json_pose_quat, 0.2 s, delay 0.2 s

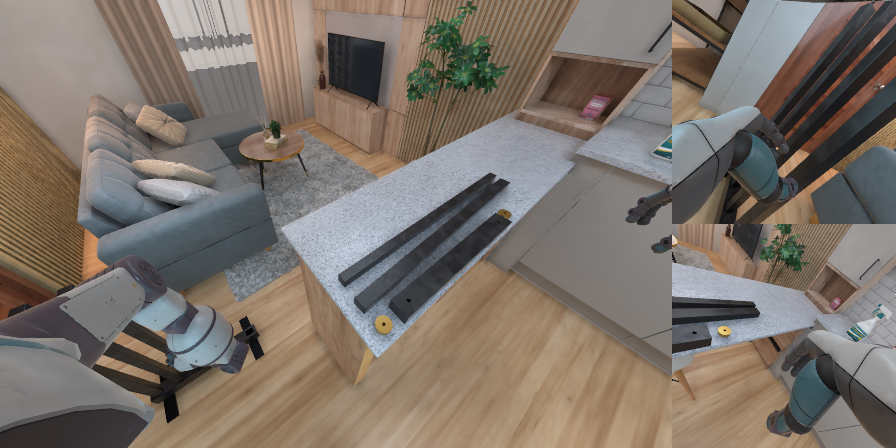R 802 -549 1000, 0 0 -100, 100 0 0, 75, tips 22 10 153, 30 105 155, 6 106 155. L 273 674 460, 40 85 -35, 90 -43 0, 44, tips 21 -25 153, 30 -90 155, 6 -90 155. Base. Head 20 46. Camera 212 27 1393, 65 24 -72, 34 -94 0
{"right": {"position": [0.802, -0.549, 1.000], "rotation": [0.002, 0.706, 0.708, -0.001], "gripper": 0.075, "thumb": [0.022, 0.010, 0.153], "index": [0.030, 0.105, 0.155], "middle": [0.006, 0.106, 0.155]}, "left": {"position": [0.273, 0.674, 0.460], "rotation": [0.306, -0.694, -0.439, -0.482], "gripper": 0.044, "thumb": [0.021, -0.025, 0.153], "index": [0.030, -0.090, 0.155], "middle": [0.006, -0.090, 0.155]}, "base": [0.000, 0.000, 0.000], "head": [0.350, 0.803]}

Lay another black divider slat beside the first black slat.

{"right": {"gripper": 0.074, "thumb": [0.021, 0.011, 0.153], "middle": [0.006, 0.105, 0.155]}, "left": {"position": [0.288, 0.699, 0.450], "rotation": [0.321, -0.660, -0.389, -0.556]}}
